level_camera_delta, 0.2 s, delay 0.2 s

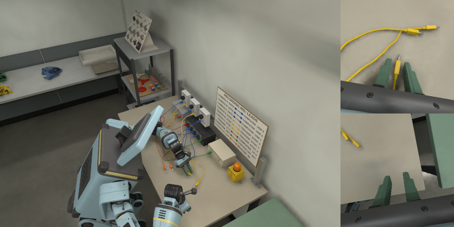R 37 1166 647, 31 94 16, 45 0 -89, 25. L 73 1295 963, 43 76 -48, -74 0 -67, 25. Base. Camera 1310, -3 63 78, 100 4 0

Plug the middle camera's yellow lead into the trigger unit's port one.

R501500500 L496502503500500501500
